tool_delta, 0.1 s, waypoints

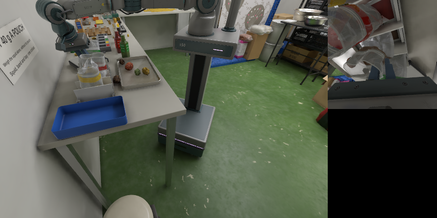R -372 298 702, 11 93 36, -99 14 -7, 12. Base. Camera 1236, 0 66 75, 100 0 0

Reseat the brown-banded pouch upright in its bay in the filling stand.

R501500500499501499499 B500500499
